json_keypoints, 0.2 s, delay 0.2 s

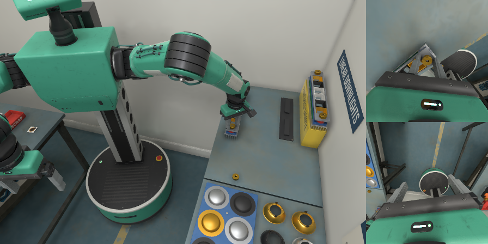R 577 39 1115, 0 0 -100, 0 -100 0, 110. L 182 625 867, 0 0 -100, 35 -94 0, 35. Base. Camera 880 430 1633, -69 -2 -72, 3 100 -6
{"right": {"points": [576.8, 39.2, 1234.7, 576.6, 104.0, 1114.6, 576.5, -26.0, 1114.9]}, "left": {"points": [181.8, 625.3, 987.4, 191.6, 599.4, 867.5, 172.3, 650.6, 867.4]}, "base": [0.0, 0.0, 0.000]}

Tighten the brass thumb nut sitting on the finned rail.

{"right": {"points": [577.1, 39.3, 1234.6, 576.9, 103.9, 1114.4, 576.7, -26.1, 1114.8]}, "left": {"points": [181.5, 624.4, 987.3, 199.5, 611.9, 867.4, 164.8, 636.8, 867.2]}}
